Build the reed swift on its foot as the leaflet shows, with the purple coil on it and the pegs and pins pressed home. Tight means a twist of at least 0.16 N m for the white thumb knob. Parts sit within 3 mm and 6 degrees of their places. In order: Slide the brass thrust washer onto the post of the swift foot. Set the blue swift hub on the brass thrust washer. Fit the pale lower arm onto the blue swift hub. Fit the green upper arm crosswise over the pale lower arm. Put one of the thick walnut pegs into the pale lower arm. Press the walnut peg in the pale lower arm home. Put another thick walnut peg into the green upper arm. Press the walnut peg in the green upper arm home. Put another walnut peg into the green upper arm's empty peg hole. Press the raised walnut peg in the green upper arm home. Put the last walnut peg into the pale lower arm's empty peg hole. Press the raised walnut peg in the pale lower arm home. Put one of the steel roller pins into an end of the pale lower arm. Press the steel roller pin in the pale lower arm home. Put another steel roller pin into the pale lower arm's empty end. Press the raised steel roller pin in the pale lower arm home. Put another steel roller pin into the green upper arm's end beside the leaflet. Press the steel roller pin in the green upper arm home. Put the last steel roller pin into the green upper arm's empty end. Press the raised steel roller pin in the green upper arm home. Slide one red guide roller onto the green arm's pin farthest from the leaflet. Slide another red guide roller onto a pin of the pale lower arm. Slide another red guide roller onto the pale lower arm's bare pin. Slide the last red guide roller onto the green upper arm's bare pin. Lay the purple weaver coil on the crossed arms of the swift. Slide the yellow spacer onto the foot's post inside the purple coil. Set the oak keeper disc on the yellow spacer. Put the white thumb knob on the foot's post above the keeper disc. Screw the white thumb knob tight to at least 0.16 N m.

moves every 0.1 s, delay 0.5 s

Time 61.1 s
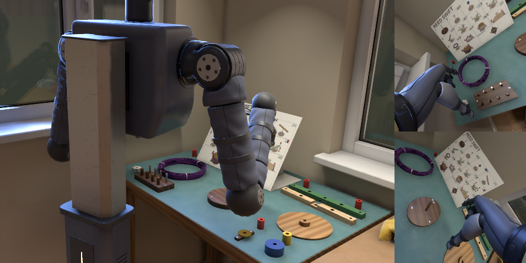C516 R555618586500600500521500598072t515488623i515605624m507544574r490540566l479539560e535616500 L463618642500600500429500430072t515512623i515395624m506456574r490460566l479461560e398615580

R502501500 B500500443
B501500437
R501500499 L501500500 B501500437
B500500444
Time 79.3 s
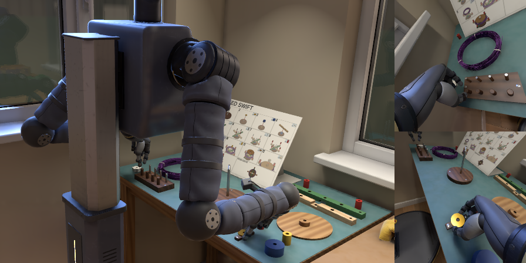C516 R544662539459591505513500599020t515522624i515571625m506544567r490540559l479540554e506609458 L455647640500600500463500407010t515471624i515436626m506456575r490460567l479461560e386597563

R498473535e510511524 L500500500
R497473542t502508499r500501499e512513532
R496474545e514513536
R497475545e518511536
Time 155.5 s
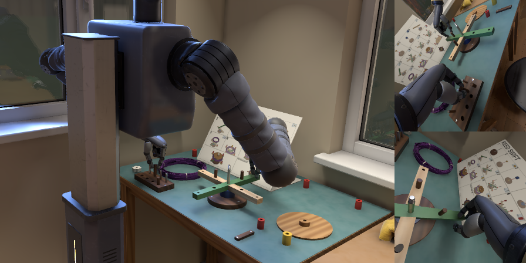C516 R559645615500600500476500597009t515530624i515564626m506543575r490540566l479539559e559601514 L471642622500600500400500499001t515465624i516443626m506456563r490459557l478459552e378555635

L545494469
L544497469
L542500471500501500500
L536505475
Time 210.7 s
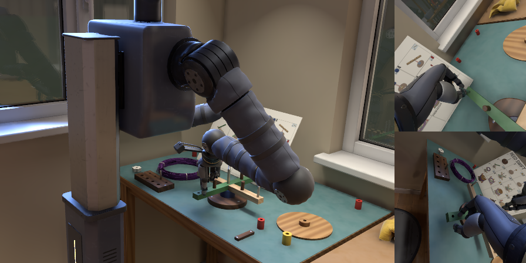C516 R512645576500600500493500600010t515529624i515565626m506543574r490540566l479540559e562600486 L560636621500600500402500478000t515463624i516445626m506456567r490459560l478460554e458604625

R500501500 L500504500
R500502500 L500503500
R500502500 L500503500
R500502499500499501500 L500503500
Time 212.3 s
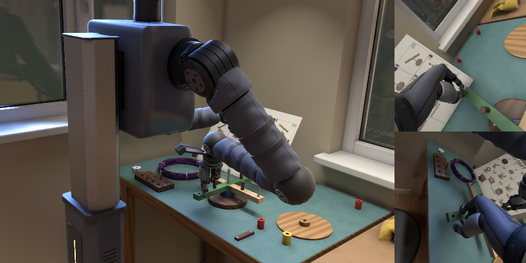C516 R513646576500600501492499600009t515529624i515563625m506543574r490540566l479540559e562600485 L560639622505600502403505478000t516463624i516446626m507456566r490458558l478459553e456606624

R500499500 L500499500t500501500i500499500
Ri500502500 Lt500502500i500498500
L501498500t500503500i500497500
Ri500501500 L500493500t500504500i499496500
L499488500t500505500i499494499m500499503r500502503l501502502
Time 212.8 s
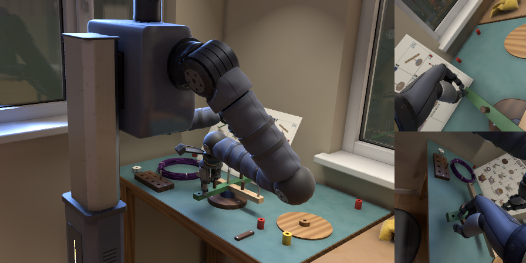C516 R513646576500600501492499600009t515529624i515563625m506543574r490540566l479540559e562600485 L560639622504600502403505478000t516462624i516445626m507455563r490457556l478458551e456606624

L497486501t500503500i499496499m500502507r500501503l500501503
L493486501m500502508r500502507l500502506
Ri499500500 L489491501i500499500m500501504r500501505
L487498501m500499503r500500504l500500503
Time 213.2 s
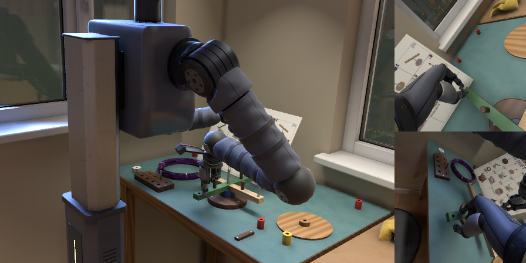C516 R513646576500600500492500600010t515529624i515565625m506543574r490540566l479540559e562600485 L560639622504600502402505478001t515465624i516443626m507455563r490457556l478458551e456606624

L492503501m500500502r500500502l500500502
L498506501r500500502
L500507500m499500502
R501502500i500499500 L500508500l501500501
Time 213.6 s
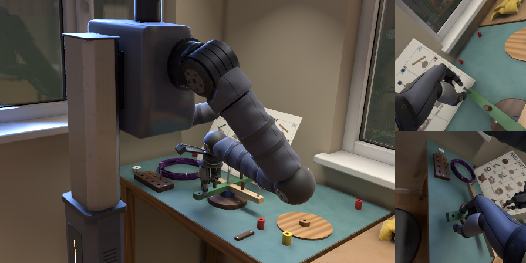C516 R513646576500600500492500600010t515529624i515565625m506543574r490540566l479540559e562600485 L559633622504600502403505478007t515469624i515438625m507456569r490459560l478460555e456605625

L500506500m500500502
R500502500 L500503500
L500501500
hold
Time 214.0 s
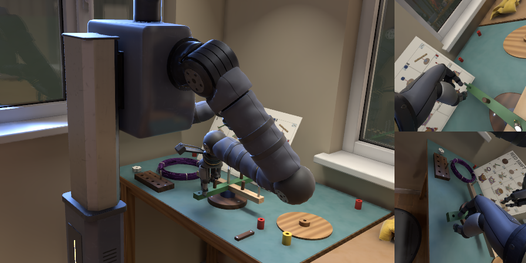C516 R513645576500600500492500600010t515529624i515565625m506543574r490540566l479540559e562600485 L555634622504600502403505478007t515469624i515438625m507456572r490459565l478460559e452605626

hold
hold
hold
R500502500 L501502499
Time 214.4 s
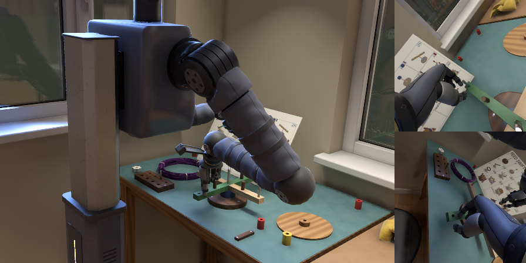C516 R513646576500600500492500600009t515529624i515564625m506543574r490540566l479540559e562600485 L555636622504600502403505478007t515469624i516438625m506456574r490459566l479461559e452606625

R501503499 L501504499
R501503499i500501500 L501505499
R501503500 L500505500
R501504500 L500505500
R501504500 L500504501
Ri499501501
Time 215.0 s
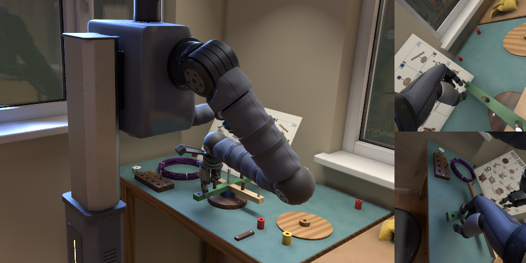C516 R513646576500600500492500600009t515529624i515564625m506543574r490540566l479540559e562600485 L556636622504600502403505478007t515469624i516438625m507456574r490459566l479461559e452606625

L500501500
hold
hold
hold
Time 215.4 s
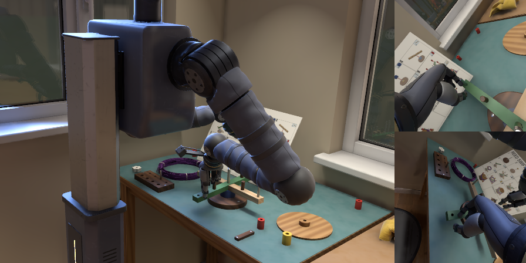C516 R513648576500600500492500600009t515529624i515564625m506543574r490540566l479540559e562600485 L556639622504600502403505478007t515469624i515438625m507456574r490459566l479461559e451606624

R501499499i499502500 L499498500i499500501
R501496498 L498495500
R500493499 L499492500
R499492500 L499491500i500501499
R499492501 L500494500
R499493501
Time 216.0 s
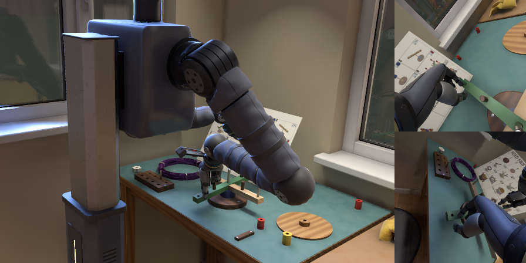C516 R513648576500600500492500600009t515529624i515563626m506543574r490540566l479540559e562600485 L556639622504600502403505478007t515469624i515438625m507456574r490459566l479461559e451606624

R498495501i500499500 Li500499500
R497498502 L500499500
R498502501 L499494499
R499506500 L499489500
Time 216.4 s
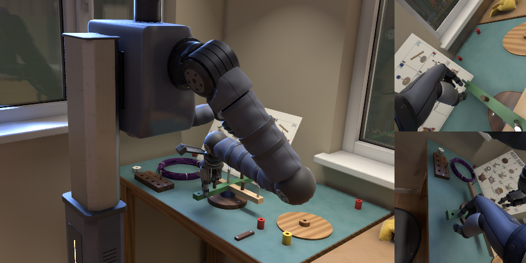C516 R514646575500600500492500600010t515529624i515565626m506543574r490540566l479540559e562599485 L555637622504600502403505478007t515469624i515437626m507456574r490459566l479461559e451606625

L501485500
L502485499499500501500
L503494499498500503500
L504505499498500504500
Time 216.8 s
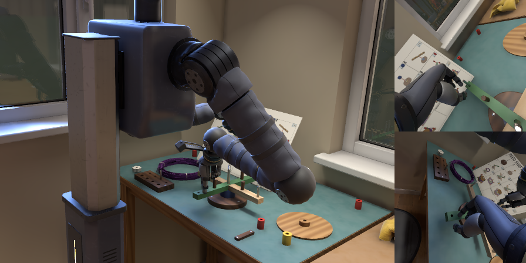C516 R513643576500600500492500600010t515529624i515564626m506543574r490540566l479540559e562600486 L555636622504600502402505478007t515469624i515438625m507456575r490459566l479461559e451606625

L502507499
L501502499
hold
hold
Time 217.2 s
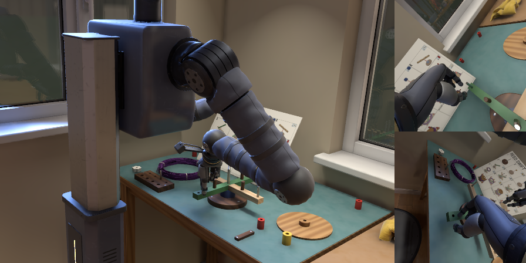C516 R512645576500600500492500600009t515529624i515564626m506543574r490540566l479540559e562600486 L555630622504600502402504478007t515469624i515438625m506456575r490459566l479461559e453605626

hold
L500500500
hold
hold
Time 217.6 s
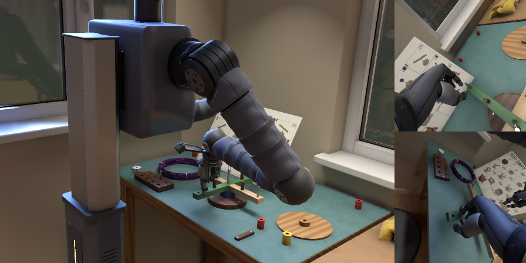C516 R513645576500600500492500600009t515529624i515564626m506543574r490540566l479540559e562600486 L556632621500600500402500478007t515469624i515438625m507456575r490459566l479461559e455604626

R500502500 L501502499
R500503500 L502504499
L502505498
L502505498
L501505499
Ri500500499 L500505500
R500501500 L499504501
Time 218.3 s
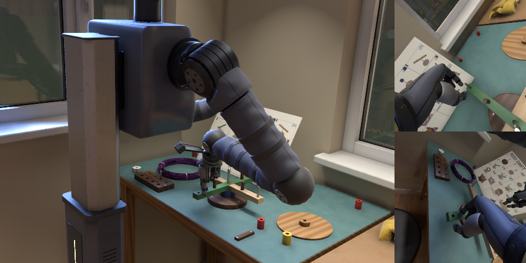C516 R513645576500600500492500600009t515529624i515564626m506543574r490540566l479540559e562600486 L556632621500600500402500478007t515469624i515438625m507456575r490459566l479461559e456604626

L498504502
R500502500i500501500 L498505502
R500503500 L498505502
Ri500502501
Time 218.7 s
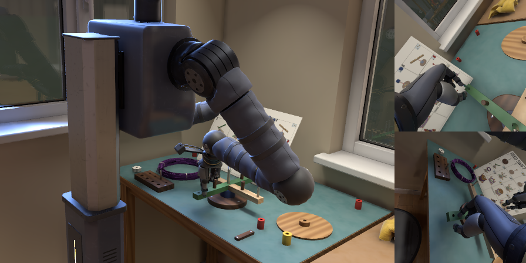C516 R513645576500600500492500600009t515529624i515564626m506543574r490540566l479540559e562600486 L557634621500600500402500478007t515469624i515438625m507456575r490459566l479461559e456605625

hold
Li499498501
Ri499503501
R501503499
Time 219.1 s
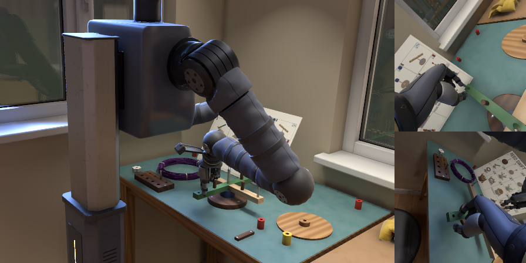C516 R513645576500600500492500600009t515529624i515563625m506543574r490540566l479540559e562600486 L557635621501600500402501478007t515469624i516438625m506456575r490459566l479461559e455605625

hold
Li500498500
hold
L499505500
